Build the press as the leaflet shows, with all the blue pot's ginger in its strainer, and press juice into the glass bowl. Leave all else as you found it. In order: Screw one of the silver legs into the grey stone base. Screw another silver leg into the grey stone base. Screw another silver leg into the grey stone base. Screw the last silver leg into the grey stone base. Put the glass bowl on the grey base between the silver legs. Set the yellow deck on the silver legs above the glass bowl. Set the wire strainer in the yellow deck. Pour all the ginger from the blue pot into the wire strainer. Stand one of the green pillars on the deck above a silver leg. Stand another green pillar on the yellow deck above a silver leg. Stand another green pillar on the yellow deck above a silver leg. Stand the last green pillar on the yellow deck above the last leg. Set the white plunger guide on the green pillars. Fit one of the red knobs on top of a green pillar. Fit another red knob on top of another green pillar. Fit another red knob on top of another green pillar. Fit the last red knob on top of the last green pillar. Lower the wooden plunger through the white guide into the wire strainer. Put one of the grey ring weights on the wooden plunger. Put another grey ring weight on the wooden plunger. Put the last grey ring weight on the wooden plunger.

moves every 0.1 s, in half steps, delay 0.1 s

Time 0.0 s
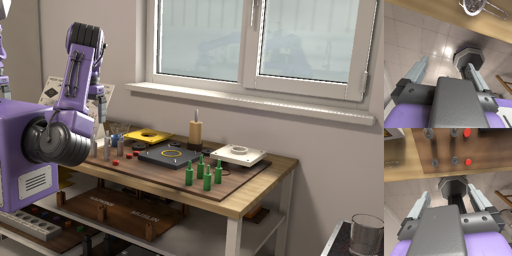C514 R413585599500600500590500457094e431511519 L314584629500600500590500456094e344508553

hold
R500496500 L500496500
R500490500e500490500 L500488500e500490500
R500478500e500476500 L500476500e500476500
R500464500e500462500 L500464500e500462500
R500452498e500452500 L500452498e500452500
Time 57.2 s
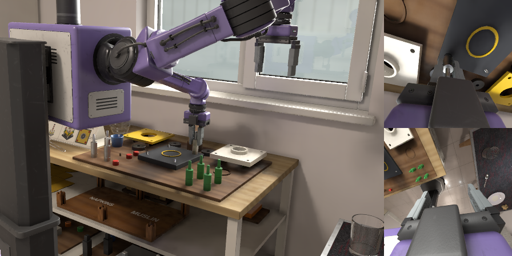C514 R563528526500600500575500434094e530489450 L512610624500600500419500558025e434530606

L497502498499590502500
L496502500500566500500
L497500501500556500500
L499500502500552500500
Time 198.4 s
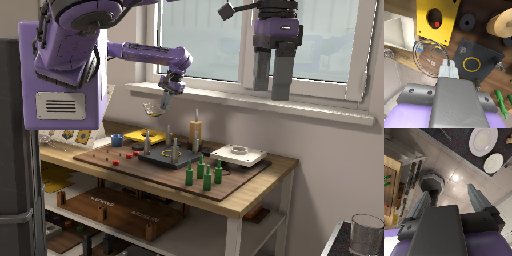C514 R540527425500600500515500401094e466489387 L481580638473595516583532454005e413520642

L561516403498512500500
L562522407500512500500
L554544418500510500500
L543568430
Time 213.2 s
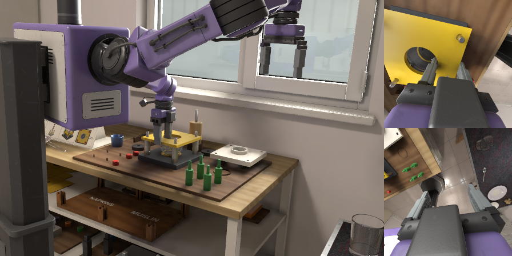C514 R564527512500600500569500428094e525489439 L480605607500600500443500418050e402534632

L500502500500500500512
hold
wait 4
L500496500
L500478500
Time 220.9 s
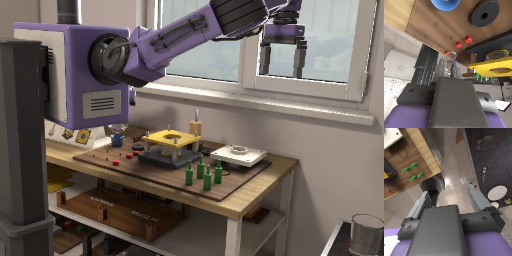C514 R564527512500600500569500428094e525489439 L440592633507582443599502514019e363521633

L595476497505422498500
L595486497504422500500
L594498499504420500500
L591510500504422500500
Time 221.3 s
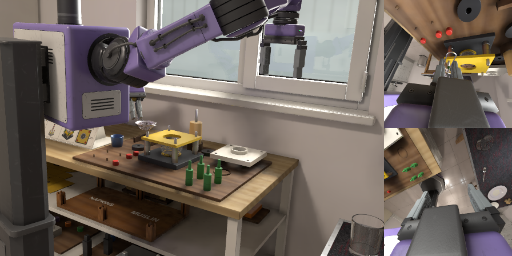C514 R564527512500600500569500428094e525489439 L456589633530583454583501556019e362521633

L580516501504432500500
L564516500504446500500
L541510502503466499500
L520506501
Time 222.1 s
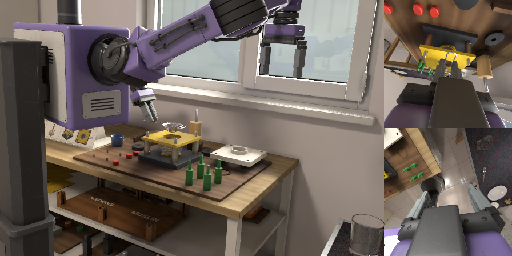C514 R564527512500600500569500428094e525489439 L468591633544584469557500582019e366520634

hold
L499508502503500508500
L499516502506502516500
L499522502509502522500e538500509
L502524501508504524500
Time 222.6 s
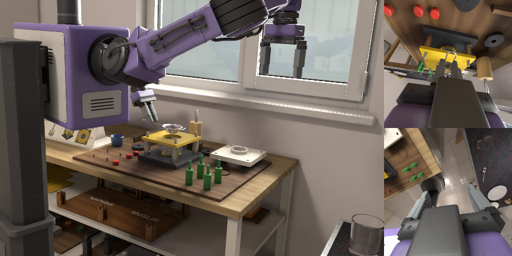C514 R564527512500600500569500428094e525489439 L468593633540587471557502582019e369519634

L502524501507502519500
L500522500
L498522499502500505500
L498522499
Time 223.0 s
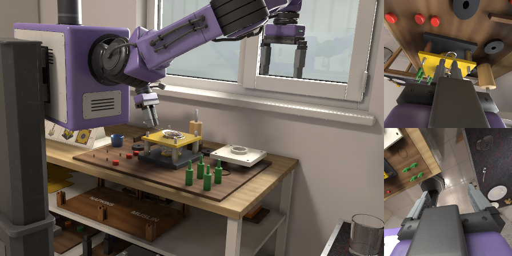C514 R564527512500600500569500428094e525489439 L469597633530591473558505581019e373520635

L498526499
L500526500
L500520500
hold
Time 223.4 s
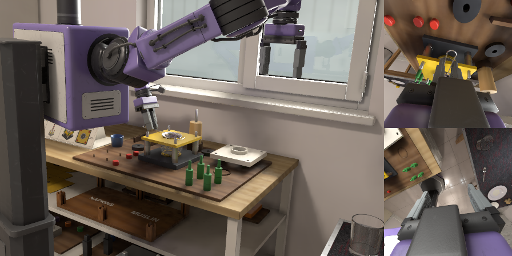C514 R564527512500600500569500428094e525489439 L468600633530591473558505582019e374521635

hold
hold
L500502500502500501512
hold
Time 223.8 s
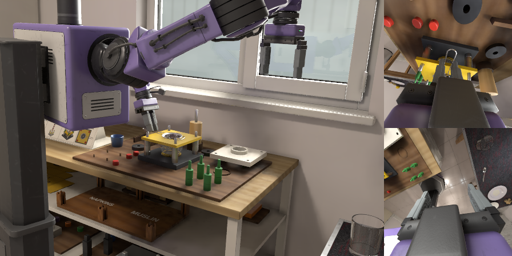C514 R564527512500600500569500428094e525489439 L468601633530591473558505582018e374521635

hold
L500498500
L500494500
L499476502
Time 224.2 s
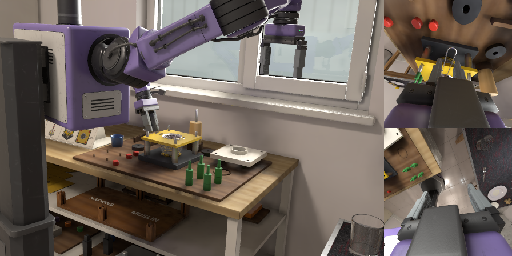C514 R564527512500600500569500428094e525489439 L468602633530592473558505581030e375521635

L496456503500504500500
L486448506495524497500
L471454510490552497540
L455474516485580495540e512512503
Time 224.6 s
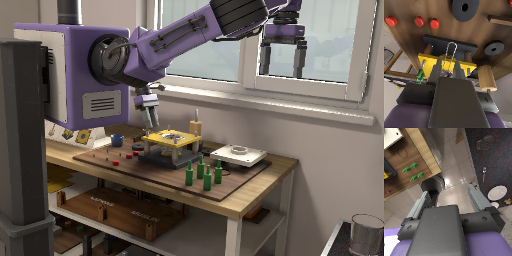C514 R564527512500600500569500428094e525489439 L467595634528591471563505577033e373519635

L443492521480600495524e534522503
L434506526477612493500e551526505
L432510530475616492500e561528503
L430514531475616492500
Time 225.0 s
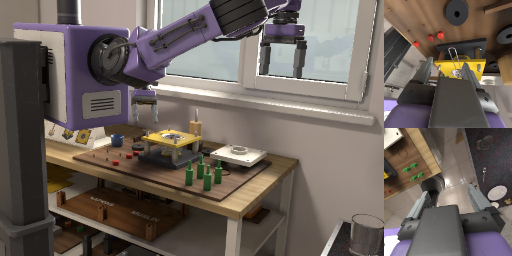C514 R564527512500600500569500428094e525489439 L458594637508586450595509531072e380522636

L429514532477616493500
L427518536478618496500
L427524540479618499500e571524492
L425534544480618506500e570530489
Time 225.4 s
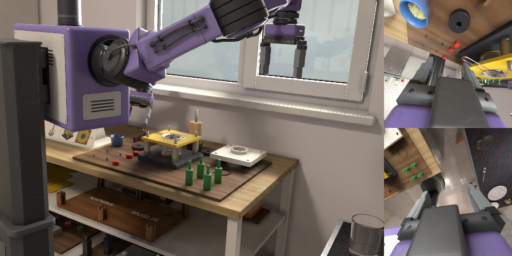C514 R564527512500600500569500428094e525490440 L446596643475580445593504464072e391526635

L426542548483616512500e557536488
L427550549486614515500e544534488
L434550550488608516500e525530490
L446542543490590515500
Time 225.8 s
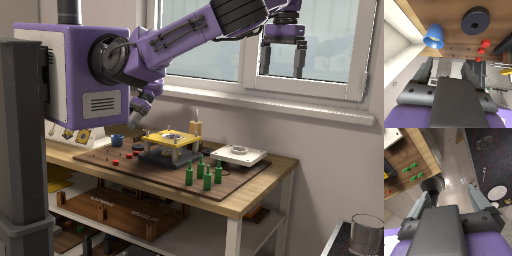C514 R564527512500600500569500428094e525489439 L434603651440572465552502414072e399531633

L461532535494570513500
L476520522497544507500
hold
hold
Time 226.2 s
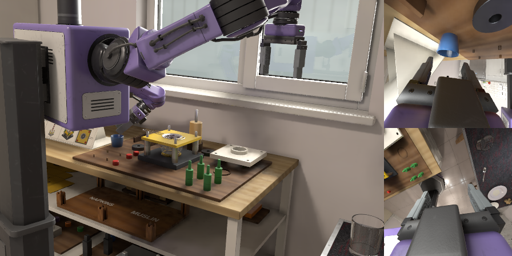C514 R564527512500600500569500428094e525489439 L428608656427567488516500401072e399534633

hold
hold
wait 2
L500518500
L500536500
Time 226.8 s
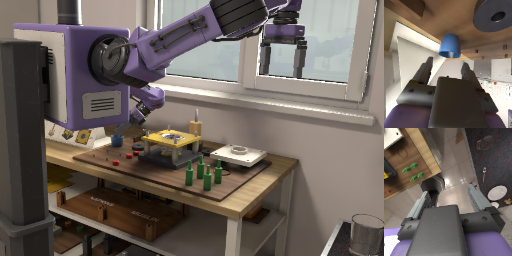C514 R564527512500600500569500428094e525489439 L427609656427567489514500401072e399534633

L500552500
L500558500
L500556500
L500550500e514538485
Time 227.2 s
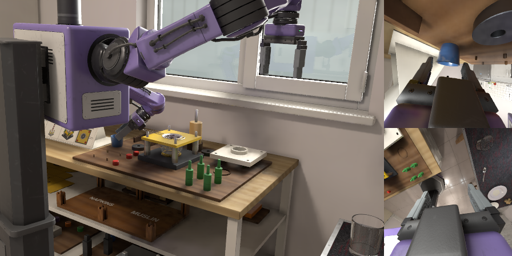C514 R564527512500600500569500428094e525489439 L427616656426567489514500401072e401538631

L500534500
hold
L500506500
L498502499502500501460
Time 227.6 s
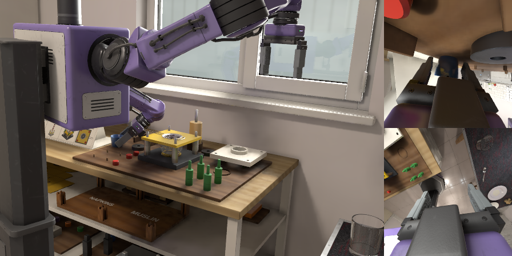C514 R564527512500600500569500428094e525490439 L427622656426567489514500401072e403543629

L498500499502500501460
L500500500500500500460
L500500500500500500490
L500500500500500500490
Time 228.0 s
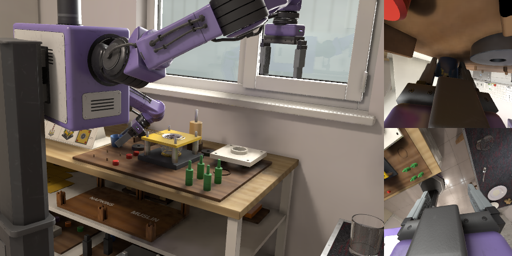C514 R564527512500600500569500428094e525490439 L427622656426567489514500401054e403544629

L500500500500500500490
hold
hold
L503478499
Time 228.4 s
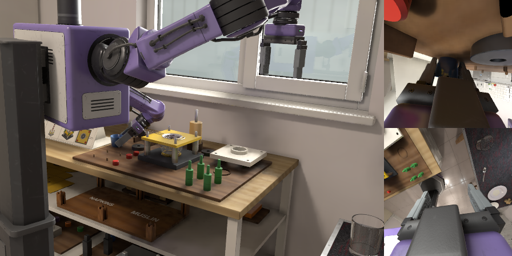C514 R564527512500600500569500428094e525489439 L427623656426567489514500401054e403544629

L511454496501498498500
L535426488503486488500
L560410476507474481500
L583400467509462473500e492438516
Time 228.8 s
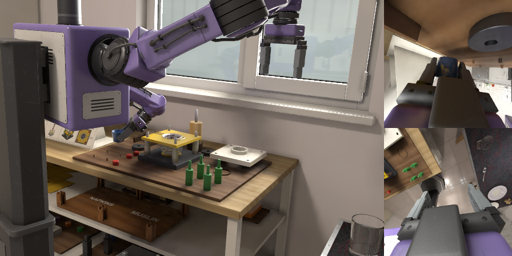C514 R564527512500600500569500428094e525489439 L432613655431571487520501402054e401536632

L598398463510458469500
L609404459511454468500
L620416458517452466500
L631436454522446464500e518466500
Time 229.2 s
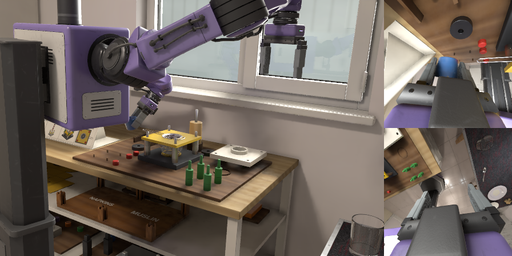C514 R564527512500600500569500428094e525489439 L449597648449583477544502410054e402526633

L640454454528442465500e522478495
L646468455531440464500e524484492
L650474457533438463500e536486491
L647484458533440463500e535486488
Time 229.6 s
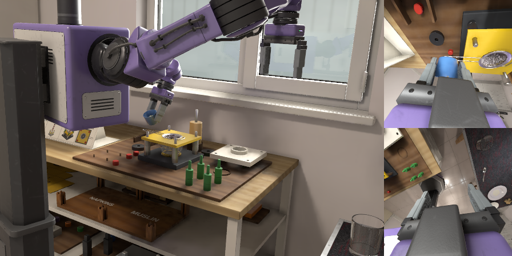C514 R564527512500600500569500428094e525489439 L472590641475595480572504431054e406523632

L640496459534442466500e543494485
L616510467529452472500
L586520477523464480500
L551518487
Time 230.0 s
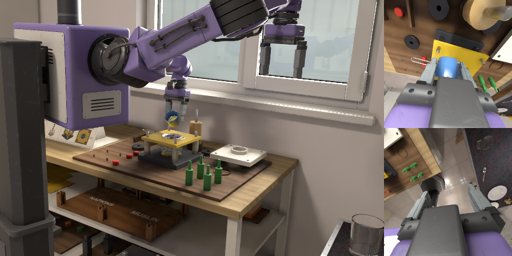C514 R564528512500600500569500428094e525490439 L493591635495600492589501455054e413522630

L524512496507490495500
L507506499
hold
hold
